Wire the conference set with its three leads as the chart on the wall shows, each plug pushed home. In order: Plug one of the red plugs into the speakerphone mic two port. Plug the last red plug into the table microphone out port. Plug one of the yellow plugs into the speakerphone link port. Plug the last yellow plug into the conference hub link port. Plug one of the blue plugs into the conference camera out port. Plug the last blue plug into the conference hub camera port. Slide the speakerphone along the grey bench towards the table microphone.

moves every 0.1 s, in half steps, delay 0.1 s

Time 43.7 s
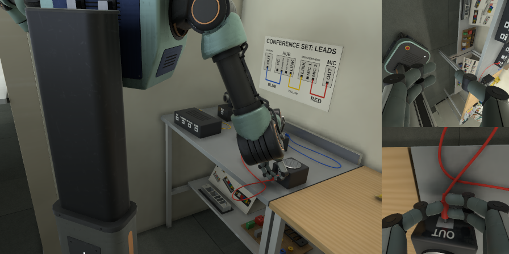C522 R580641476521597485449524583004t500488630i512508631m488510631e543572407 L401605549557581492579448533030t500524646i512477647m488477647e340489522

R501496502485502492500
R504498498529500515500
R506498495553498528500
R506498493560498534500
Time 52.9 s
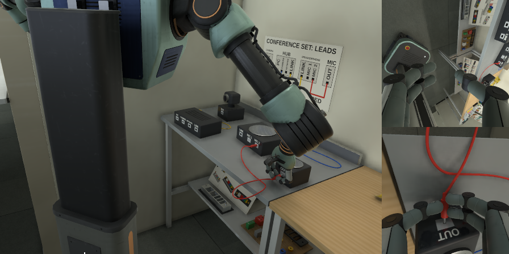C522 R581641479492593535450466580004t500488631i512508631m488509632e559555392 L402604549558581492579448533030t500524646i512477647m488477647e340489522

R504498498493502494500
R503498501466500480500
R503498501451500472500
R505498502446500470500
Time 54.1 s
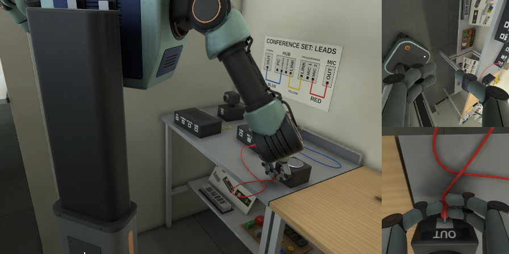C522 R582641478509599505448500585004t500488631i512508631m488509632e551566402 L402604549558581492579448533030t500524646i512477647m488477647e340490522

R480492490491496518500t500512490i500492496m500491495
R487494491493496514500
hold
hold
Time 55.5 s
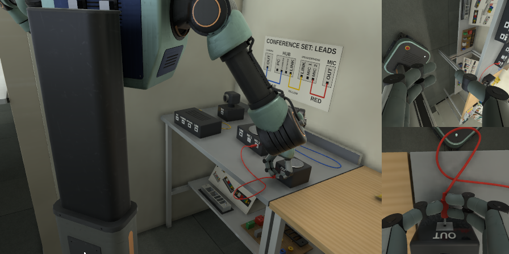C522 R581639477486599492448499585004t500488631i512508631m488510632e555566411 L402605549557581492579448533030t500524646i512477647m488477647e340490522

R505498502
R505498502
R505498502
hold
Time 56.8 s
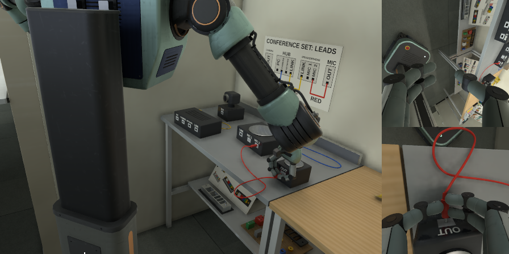C522 R582640478477597508449481584002t500490629i512505630m488511632e560560406 L402604549558581492579448533030t500524646i512477647m488477647e340490522

R498498510439500465500t500511493i500494496m500483490
R500498504464500479500t500506498i500493497m500489494
R503496496512500507500t500507497
R507498486548500526500i500493497
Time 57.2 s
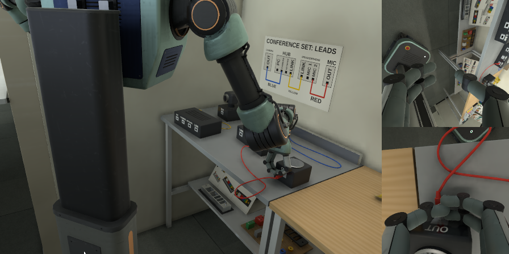C522 R582640480496597475449519584000t500497624i512501627m488502628e550571423 L401605550557581492579448533030t500524646i512477647m488477647e340489522

R506498484561500535500t500508496i500492496m500491495
R502500495479500488500
hold
Rt500507496i500493496m500491495
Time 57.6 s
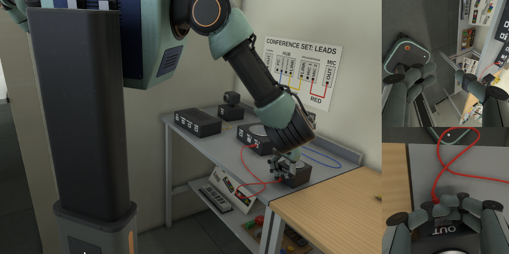C522 R584640477483599497447494584000t500498626i512501628m488503629e557564411 L402604548558581492579448533030t500524646i512477647m488477647e340490521

R495494509t500506497i500494497m500493496
hold
Rt500505497i500495497m500494496
Rt500505498i500495498
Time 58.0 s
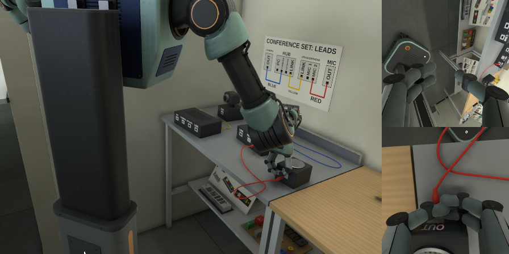C522 R583640480493598481448512585000t500498626i512501629m488502630e552569419 L401605550558581491579448533030t500524646i512477647m488477647e340490522

hold
hold
Rt500504498i500496498m500496497
Rt500503498i500497498
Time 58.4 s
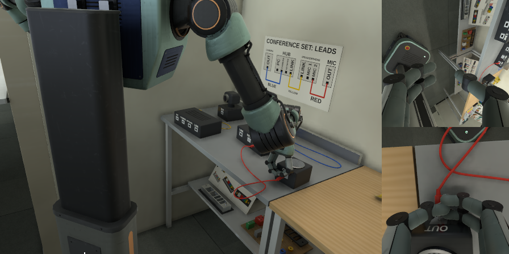C522 R583640479493598482448512585000t500498627i512502629m488502630e552569419 L402604549557581492579448533030t500524646i512477647m488477647e340490522

hold
Rt500504498i500496498
Ri500495497m500495496
hold
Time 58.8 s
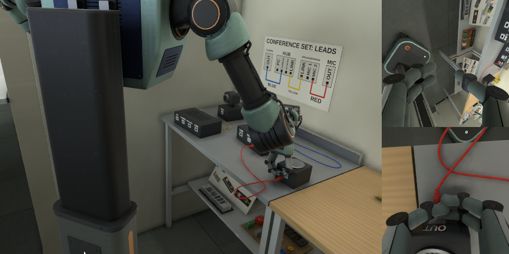C522 R583640479493598482448512585000t500497627i512502629m488502630e552569419 L402605549558581492579448533030t500524646i512477647m488477647e340490522

Rm500495497
hold
hold
Ri500496498
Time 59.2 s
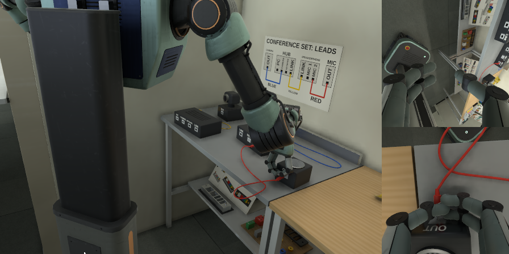C522 R583640479493598482448512585000t500497627i512502629m488502630e552569419 L402605549558581492579448533030t500524646i512477647m488477647e340490522

hold
Rm500496497
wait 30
R499492498
R498488496
R498490496
hold
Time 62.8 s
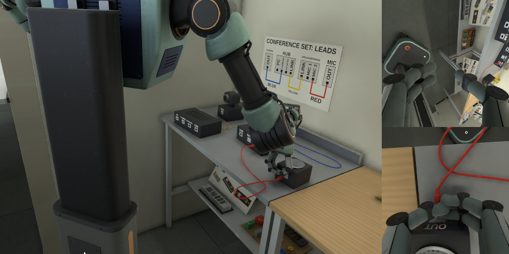C522 R583638479492598482448512585000t500497627i512502629m488502630e553569419 L402605549558581492579448533030t500524646i512477647m488477647e340490522

hold
hold
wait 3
R500498491509502496500t500502499i500498499m500498498
R502498486520504491500t500493501i500507500m500506499
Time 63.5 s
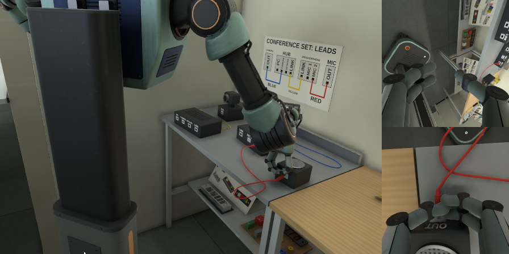C522 R583638479492598482448512585000t500497627i512502629m488502630e553569419 L402605549558581492579448533030t500524646i512477647m488477647e340490522

R502496481524504491500t500484504i500515501m500514500
R500496482523504492500t500483503i500513501
R499496489515502495500t500487501i500514501m500514501
hold
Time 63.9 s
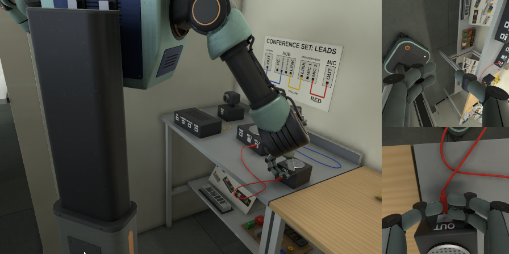C522 R583638476499600497451502587011t500485630i512513630m488513630e556564405 L402604549558581492579448533030t500524646i512477647m488477647e340490521

R501498502502500499500t500497500i500505500
R500500500m500502500
hold
hold
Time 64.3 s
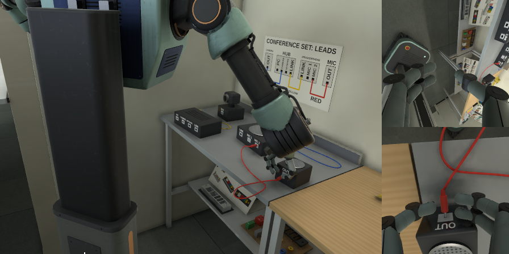C522 R583638476500600500451500587026t500478630i512521630m488521631e556563403 L402605549557581492579448533030t500524646i512477647m488477647e340490522

hold
hold
R501498497
hold
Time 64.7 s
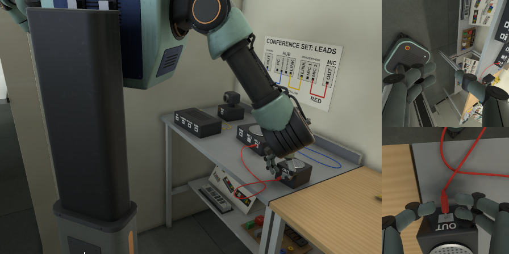C522 R583638476500600500451500587026t500478630i512521630m488521631e556563403 L402604549558581492579448533030t500524646i512477647m488477647e340490522

hold
hold
R498504496501498497500
R498510496504496494500
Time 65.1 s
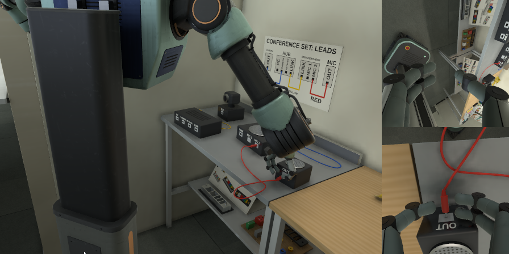C522 R584638476500600500451500587026t500478630i512521630m488521631e556562403 L402605549557581492579448533030t500524646i512477647m488477647e340490522

R498514496506494493500
R501514497506494493500
R499512498504494494500
R499512498504496494500
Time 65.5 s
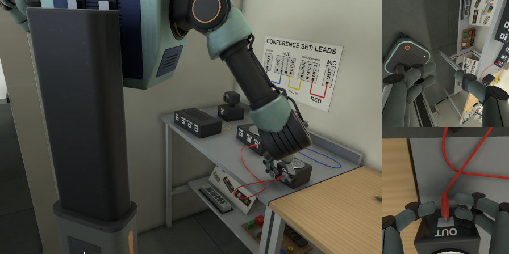C522 R584641476505600503448500585026t500478630i512521630m488521631e554563401 L402605549558581492579448533030t500524646i512477647m488477647e340490522

R499508498 L499498498
hold
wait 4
R500498500
hold
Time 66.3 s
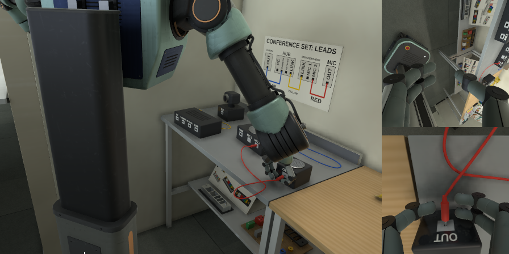C522 R583642476507600505447500585026t500478630i512521630m488521631e553564400 L402605549557581492579448533030t500524646i512477647m488477647e340490522

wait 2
R502500499t500506500i500495500m500495500
R504500498
Ri500495500m500495500
Rt500503500i500495500m500495500
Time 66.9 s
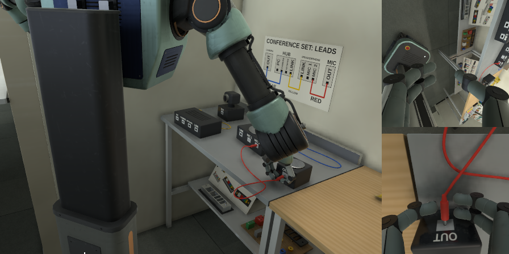C522 R584642476507600505447500585019t500482630i512518630m488518631e553564401 L402605549558581492579448533030t500524646i512477647m488477647e340490522

Rt500502500i500495500m500495500
Rt500503499i500495500m500495500
Rt500503499i500495500m500495500
Rt500504500i500495500m500498500
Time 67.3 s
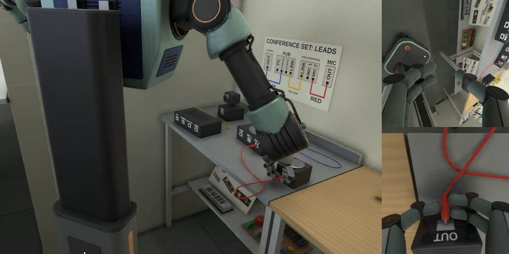C522 R584642476507600505447500585010t500485630i512512631m488513631e553564401 L402605549558581492579448533030t500524646i512477647m488477647e340490522

Rt500500499i500500499
Rt500505496i500496497m500495497
Rt500510493i500492495m500491495
Rt500513491i500489494m500488493
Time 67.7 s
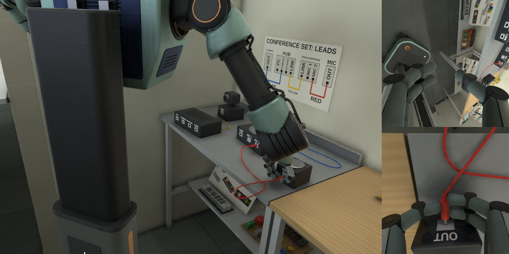C522 R584642476507600505447500584008t500486629i512510630m488511631e553564401 L402605549558581492579448533030t500524646i512477647m488477647e340490522

hold
Rt500513493i500489494m500488493
R501498497500498500500
R501496497499496503500
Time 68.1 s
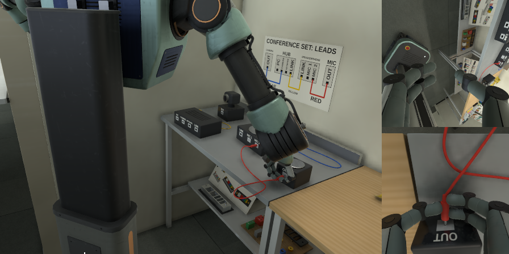C522 R584642476507600504446500584005t500488628i512509630m488510630e553564401 L401605549558581492579448533030t500524646i512477647m488477647e340490522

R501496497496496506500t500513492
R503496496495494509500
R504496498494494510500
R504496500494494507500
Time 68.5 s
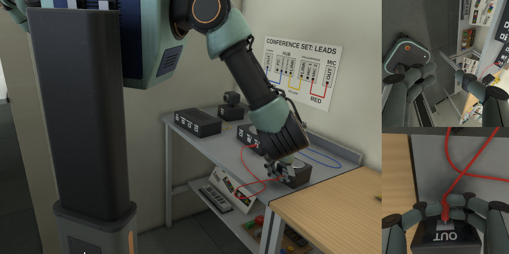C522 R584642476503600502444500583005t500488628i512509630m488511630e554564402 L401605549558581492579448533030t500524646i512477647m488477647e340490522

R504496500497496504500
R506498499499498503500
R507498501
hold
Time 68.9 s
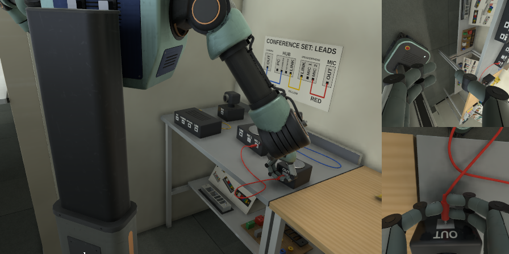C522 R584642476499600499441500581005t500488628i512509630m488511630e555564405 L401605549558581492579448533030t500524646i512477647m488477647e340490522

hold
hold
R502500499523500516500
R502500499546500532500
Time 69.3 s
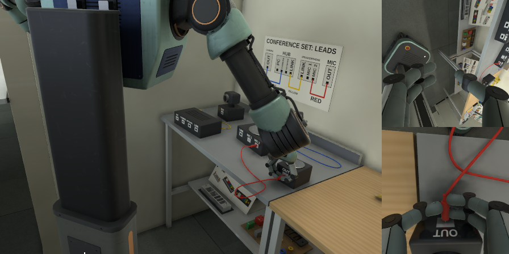C522 R585641476499600499441500581005t500488628i512509630m488511630e555564405 L401605549558581492579448533030t500524646i512477647m488477647e340490522

R504498498553500537500
R504498498548502532500
R504498500519502511500
R504500500480500485500
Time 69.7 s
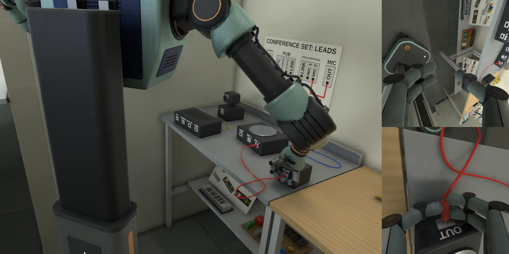C522 R584641477476592532445460574005t500488628i512509630m488510630e563553396 L402604549558581492579448533030t500524646i512477647m488477647e340490522

R502500504458500471500
R504500503451502466500
R505500502449502462500
R504500500446500461500
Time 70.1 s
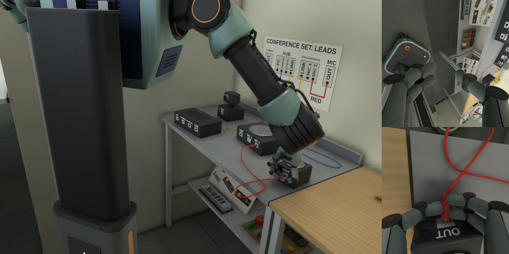C522 R585642476491599509441488580004t500489628i512509630m488511630e558560402 L401605549558581492579448533030t500524646i512477647m488477647e340489522

R505498502445500459500
R505500502444502460500
R505498502466502474500
R504498500506500504500
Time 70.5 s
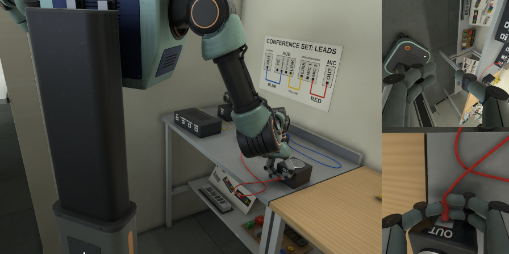C522 R586642475519594471444535576004t500489628i512509630m488511630e543574421 L401605549558581492579448533030t500524646i512477647m488477647e341489522

R505500497540498528500
R506500495552500535500
R505500497555500538500
R502500499554500539500
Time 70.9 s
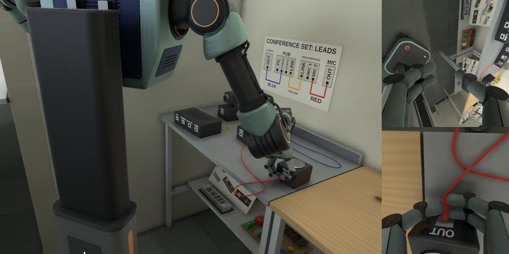C522 R586642476507599488441513580004t500489628i512509630m488511630e551569411 L401605549558581492579448533030t500524646i512477647m488477647e340490522

R503498501554502539500
R503498501553502537500
R504498500542502529500
R503498501508502503500
